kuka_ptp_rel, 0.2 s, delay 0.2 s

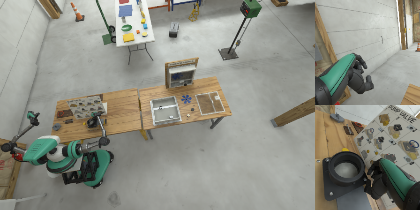R joints 74 88 -53 106 117 -67 -27, 483 -333 67, -10 15 -98, 72 69 3, 4, tips 12 33 105, 18 61 108, 7 43 74, -10 40 66, -22 39 59. L joints 149 62 -116 119 39 -92 114, 601 319 268, 67 18 -72, -39 -75 -54, 13, tips 17 -27 106, 17 -66 108, 6 -43 74, -9 -40 67, -21 -39 60. Torso joints 154. Base. Camera -327 -1144 1757, 45 -1 -89, -16 -99 -7

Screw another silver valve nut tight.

R: PTP_REL {A1 -0.25, A2 1.66, A3 -0.14, A4 0.59, A5 1.53, A6 0.24, A7 -1.99}
R: GRIP(4.5)
R: SET_thumb({thumb_x 3.6, thumb_y -1.0, thumb_z 0.1})
L: PTP_REL {A1 0.09, A2 0.14, A3 0.02, A4 0.17, A5 0.00, A6 -0.07, A7 -0.03}
L: GRIP(12.5)
